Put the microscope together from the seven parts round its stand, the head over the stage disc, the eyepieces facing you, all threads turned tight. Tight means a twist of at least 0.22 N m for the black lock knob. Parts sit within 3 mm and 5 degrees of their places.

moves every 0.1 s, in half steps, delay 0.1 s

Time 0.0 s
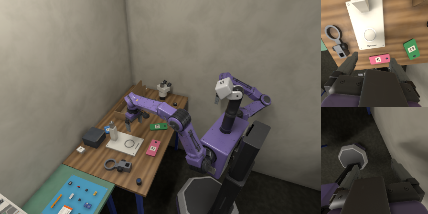C539 R621736565500600500563500578094e693714536 L457723471500600500563500578094e523658420

hold
R500496500 L500496500
R500486500e500488500 L500486500e500488500
R500472500e500472500 L500472500e500472500
R500456500e500456500 L500456500e500456500
R500442500e500444500 L500444500e500448500
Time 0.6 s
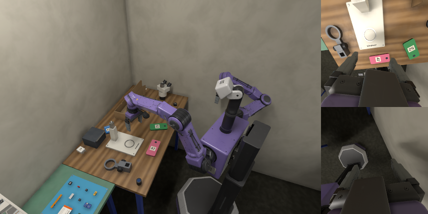C539 R621735565500600500563500578094e693713536 L457721471500600500563500578094e523656420

R499434498e498440501 L500434500e500444500
R499434498e498440501 L500436500e500444500
R500440500e498442501 L500438500e500444500
R500442500e500444500 L500444500e500444500
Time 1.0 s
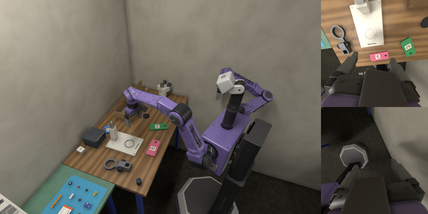C539 R621725565500600500563500578094e693704536 L457711472500600500563500578094e523648420

R500444500e500444500 L500444500e500444500
R500444500e500444500 L500444500e500444500
R500446500e502446499 L500446500e500444500
R500444500e500444500 L500444500e500444500
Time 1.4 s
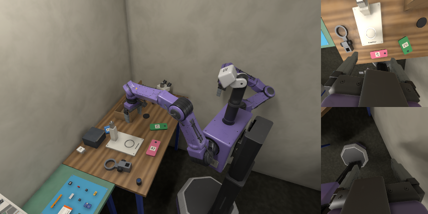C539 R621715565500600500563500578094e693692536 L457701472500600500563500578094e523637420

R500446500e500444500 L500446500e500444500
R500444500e500444500 L502444499e500444500
R500446500e502446499 L501446497e500444500
R502446499e502446499 L499446498e500444500
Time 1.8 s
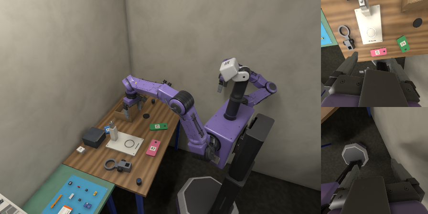C539 R621707565500600500563500578094e693686536 L457693472500600500563500578094e523630420

R502448499e502446499 L500448500e500444500
R500456500e503450498 L500456500e498444501
R500468500e502462499 L500470500e498458501
L500484500
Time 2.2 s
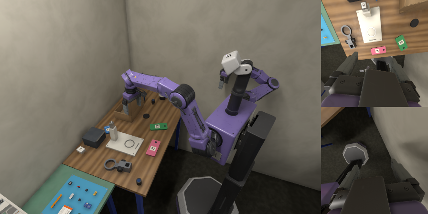C539 R621698565500600500563500578094e693675536 L457684471500600500563500578094e523619420

hold
hold
hold
B501500502
B504500510
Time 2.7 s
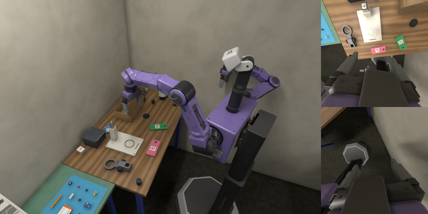C539 R621697565500600500563500578094e693675536 L457683472500600500563500578094e523618420

B509500523
R496500501 L496500498 B514500537
R491500501 B519501550
B523501561
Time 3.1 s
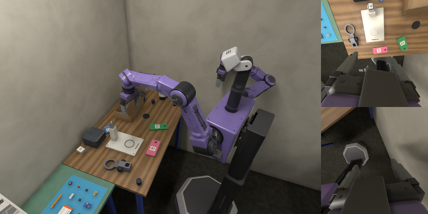C539 R609697569500600500557500582094e679675547 L452682463500600500557500582094e521618415

B526502569
L498502497 B528502574
R499498498 B530502578
B530502577
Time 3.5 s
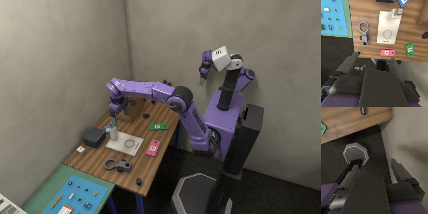C539 R573697573500600500539500592094e645674566 L441683437500600500539500592094e518618404

B530502577
B528502573
B525502566
B522501556
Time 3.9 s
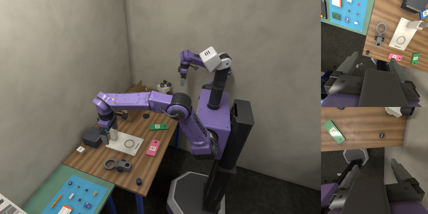C539 R534697569500600500518500598094e607674578 L435683407500600500518500598094e518618392

B518501545
L504496502 B513501533
R504500502 L502498503 B507501520
hold
